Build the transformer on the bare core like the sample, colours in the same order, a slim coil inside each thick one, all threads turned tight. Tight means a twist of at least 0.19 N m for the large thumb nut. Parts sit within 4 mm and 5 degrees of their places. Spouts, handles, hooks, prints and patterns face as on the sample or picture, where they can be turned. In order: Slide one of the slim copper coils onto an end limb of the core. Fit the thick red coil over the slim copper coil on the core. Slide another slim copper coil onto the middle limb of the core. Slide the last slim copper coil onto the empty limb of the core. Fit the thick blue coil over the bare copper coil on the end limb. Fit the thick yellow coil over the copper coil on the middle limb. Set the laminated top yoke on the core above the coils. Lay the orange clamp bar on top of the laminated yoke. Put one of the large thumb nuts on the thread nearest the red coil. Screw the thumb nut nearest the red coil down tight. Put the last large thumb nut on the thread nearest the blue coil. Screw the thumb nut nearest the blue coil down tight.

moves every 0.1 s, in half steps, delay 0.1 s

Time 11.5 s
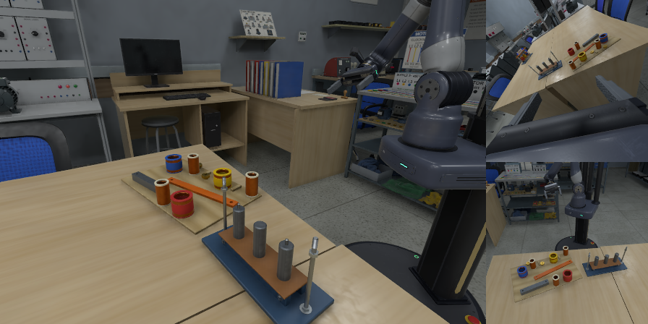C522 R588530480428539442447523582110e645437471

hold
B503503500
B510511500
B519522500
B527532500
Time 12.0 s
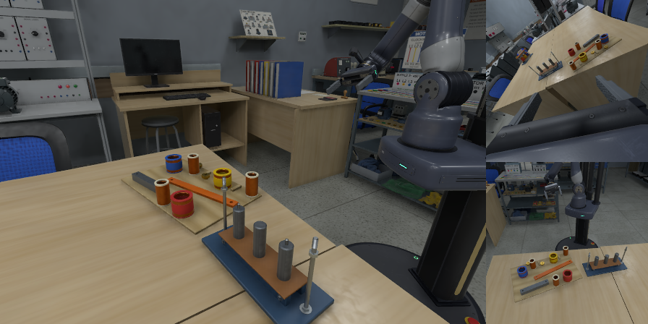C522 R586530477428538442447523582110e643437469

B533538500
B537543500
B539545499
B538544499
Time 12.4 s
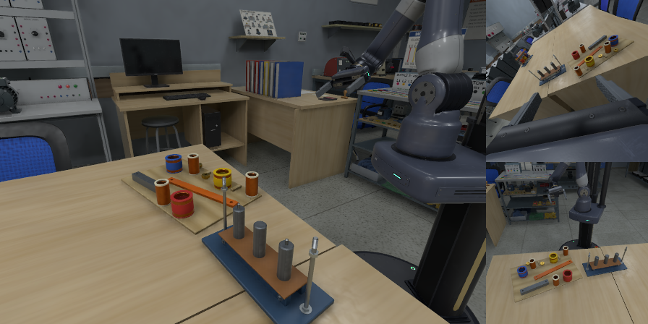C522 R571530459428539442447523582110e629437453

B535540500
B529533500
B521524500
B512515500
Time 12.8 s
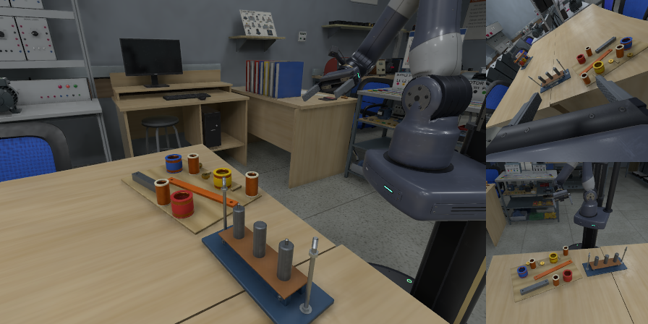C522 R557530442428539443447523582110e615437435

hold
hold
hold
hold
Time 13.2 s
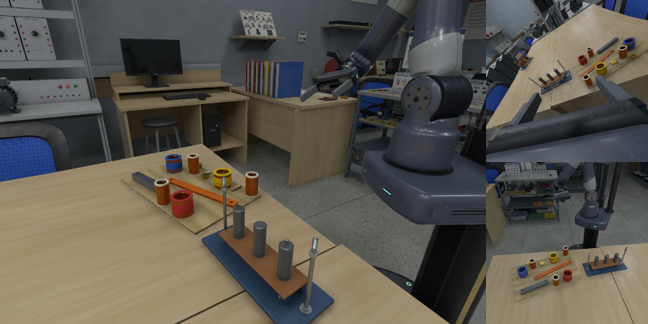C522 R555530440428539443447523582110e612437431

hold
R492508494
R482518487503500499460
R466534478505504498460
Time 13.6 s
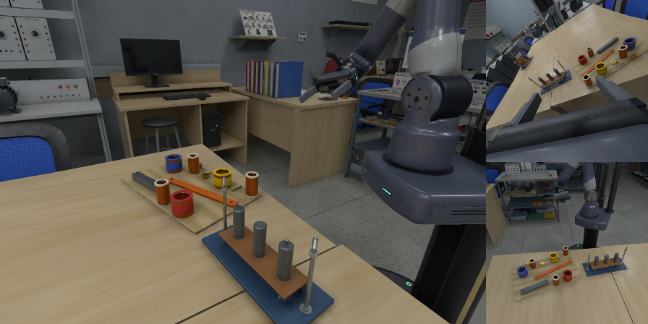C522 R554532439428539443447523582110e611437432

R452546470511506496460
R439556464513508495460
R434562462516510494467
R432566461517512492500
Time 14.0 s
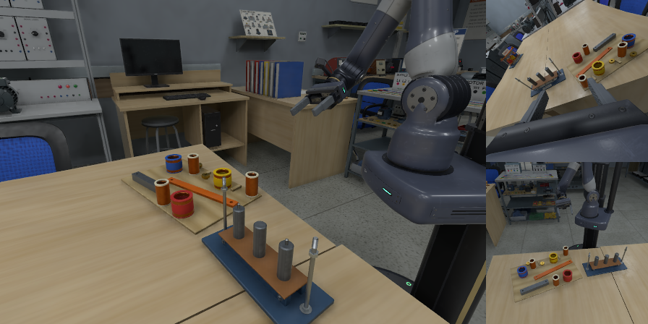C522 R543542433427545449452518586075e605438434

R434564462517512492500
R435566460516512494500
R435566460516514494500
R438564463516514494500
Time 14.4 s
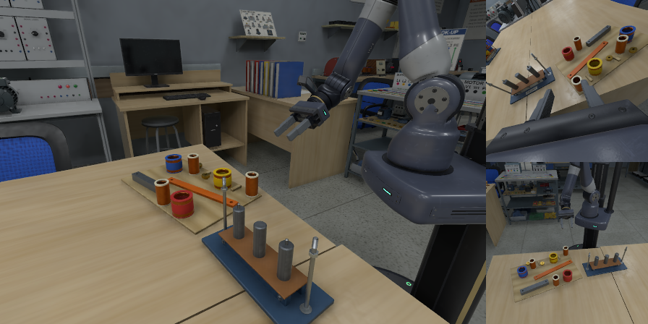C522 R528557424426555462460509591055e590442434

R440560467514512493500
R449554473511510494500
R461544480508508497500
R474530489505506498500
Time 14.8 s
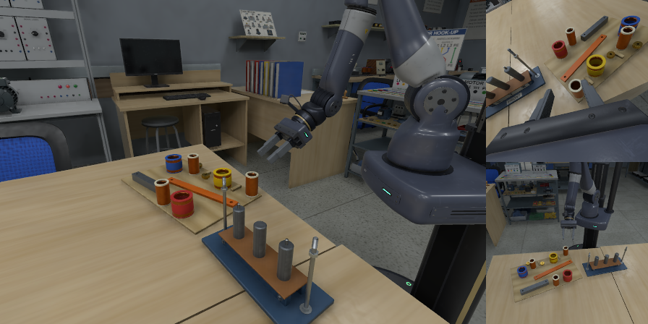C522 R516569417426562473468502595055e572449429

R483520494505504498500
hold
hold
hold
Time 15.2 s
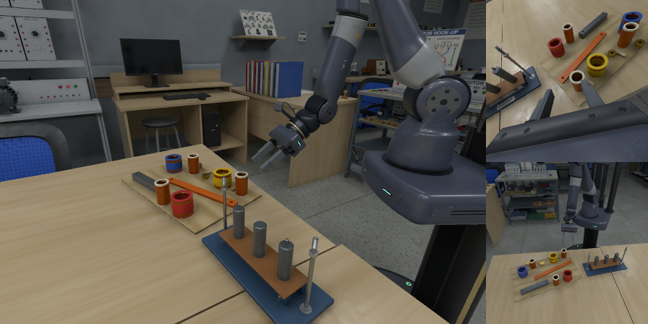C522 R513573416426563477470500595055e566452427

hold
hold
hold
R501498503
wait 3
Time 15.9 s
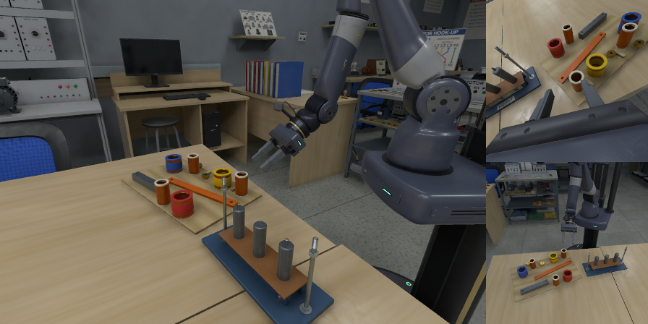C522 R513573417426563477470500595055e566452427

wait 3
R491506505
R477514512
R462526516
R456534515
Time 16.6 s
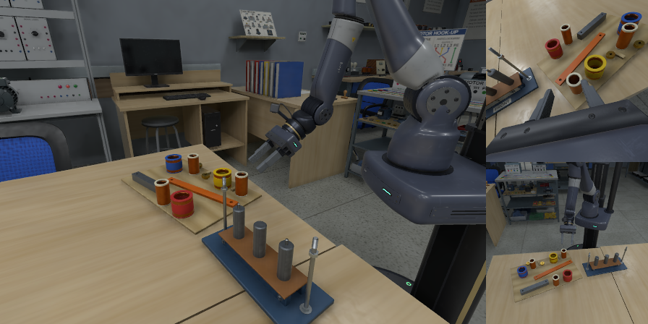C522 R510575418426563477470500595055e564454428

R460538506
R469534497
R476526494
R486516496
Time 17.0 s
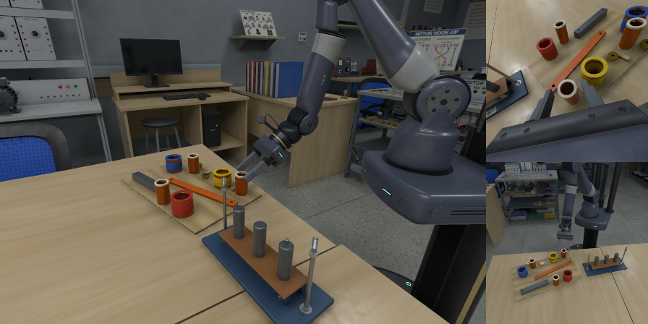C522 R501583419426563477470500595055e556462429

R496508498
R500500500
R500498500
hold
R502500501500500500474
hold
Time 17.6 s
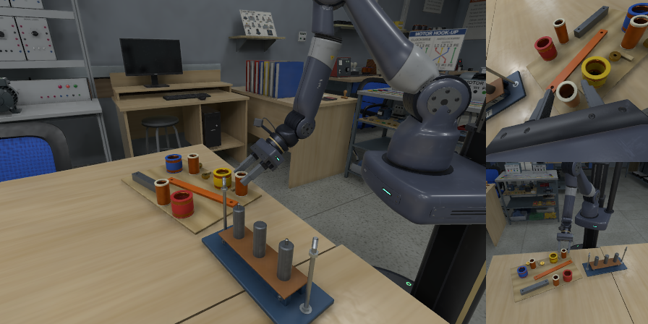C522 R500585419426563477470500595055e553464429

hold
hold
hold
hold
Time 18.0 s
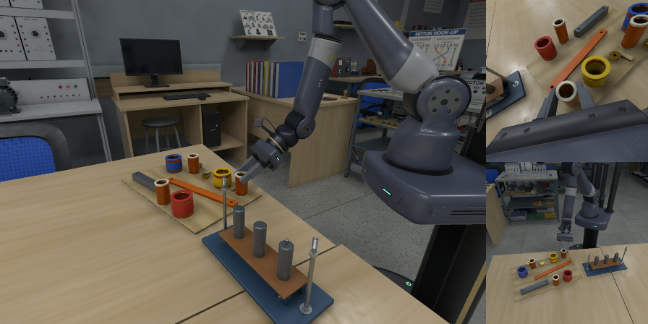C522 R500585419426563477470500595037e553464429

hold
R500498500500500500490
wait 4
R502484501
R503468499
R507450490
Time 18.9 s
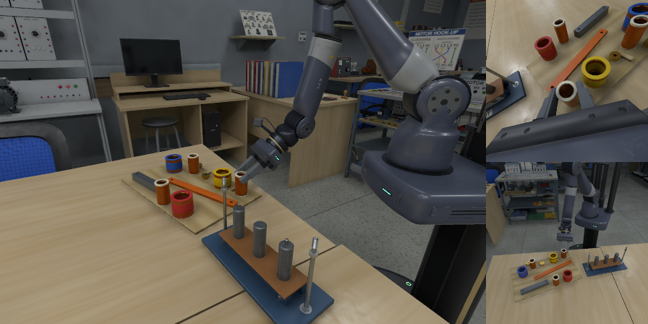C522 R500584419426563477470500595037e554463429

R515438476499496502500
R528438451500488500500
R538446429500480500500
R545456415500476500500
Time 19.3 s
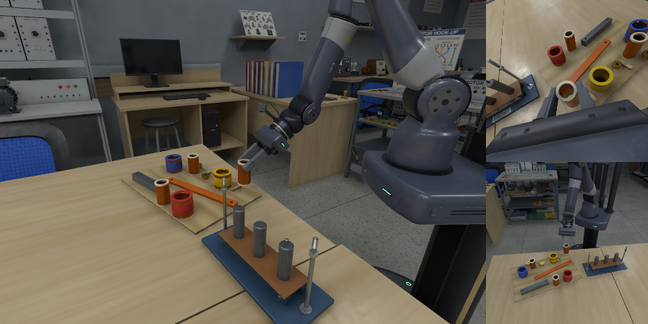C522 R503572413427563474466500594037e565453423

R547464409499474502500
R549468410497472501500
R550468408498472499500
R550468408500472500500
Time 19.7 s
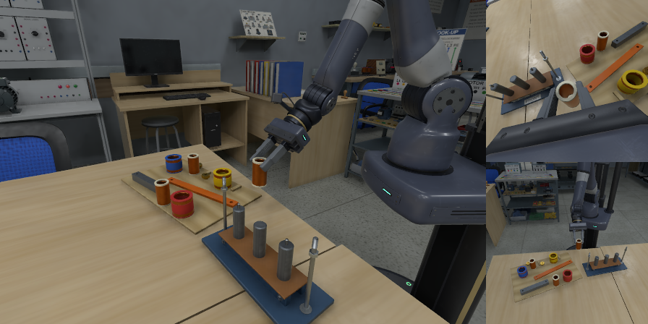C522 R513564394433563461449500586037e574445415

R550468408500472500500
R550468408500472500500
R550468408500472500500
R544472410498474499500
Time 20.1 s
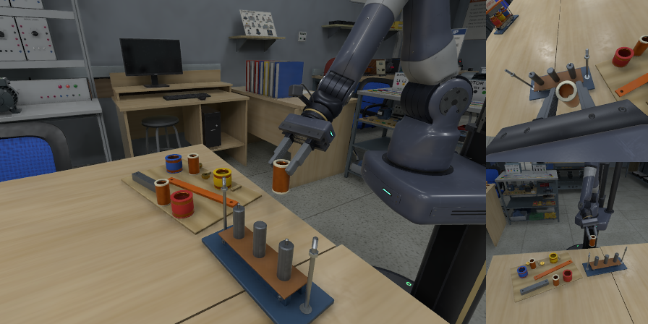C522 R523557374443564448433500574037e585440407

R535478413498476499500
R522488422499478502500
R511496437499482502500
R499502458498488499500
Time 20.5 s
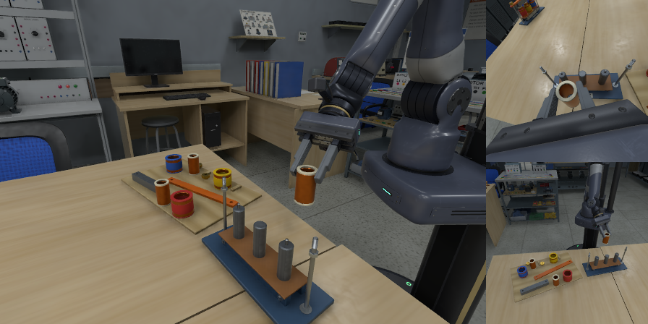C522 R531553355453564439420499560037e591439402

R494504475498492499500
R495502491
R498498499
hold
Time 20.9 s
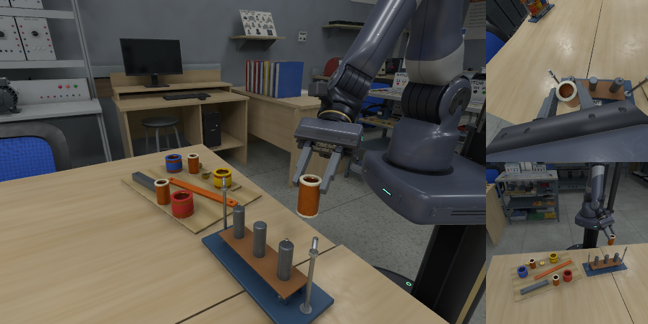C522 R530554348458563435416500555037e588440399

hold
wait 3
R491500490
R480502476
R469506457
